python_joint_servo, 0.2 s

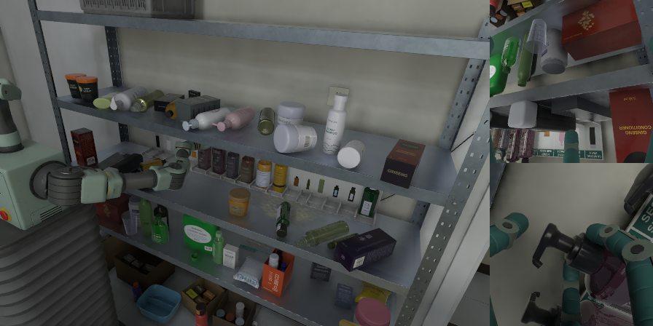R joints 75 24 -76 61 -5 -58 -71, 854 -258 1204, 97 -25 6, 7 0 -100, 55, tips 0 -52 147, 22 12 151, -25 14 152. L joints -47 66 50 139 102 -83 -34, 327 394 1026, 46 -25 -85, 2 96 -27, 142, tips 0 82 147, 71 -41 147, -71 -41 147. Torso joints 452. Base. Camera -417 -1022 1766, 81 38 -44, 45 -89 5
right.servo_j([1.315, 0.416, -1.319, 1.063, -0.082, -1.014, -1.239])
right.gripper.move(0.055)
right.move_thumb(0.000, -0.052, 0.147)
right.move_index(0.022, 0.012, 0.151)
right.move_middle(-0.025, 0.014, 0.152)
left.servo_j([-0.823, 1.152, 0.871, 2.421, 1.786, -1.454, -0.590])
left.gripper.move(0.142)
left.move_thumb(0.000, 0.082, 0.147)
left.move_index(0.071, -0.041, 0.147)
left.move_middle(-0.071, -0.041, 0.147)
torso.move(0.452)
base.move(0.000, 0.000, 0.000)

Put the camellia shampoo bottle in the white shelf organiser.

right.servo_j([1.316, 0.418, -1.316, 1.070, -0.082, -1.019, -1.239])
right.gripper.move(0.040)
right.move_index(0.008, 0.005, 0.146)
right.move_middle(-0.010, 0.006, 0.147)
left.servo_j([-0.824, 1.148, 0.874, 2.422, 1.787, -1.456, -0.592])
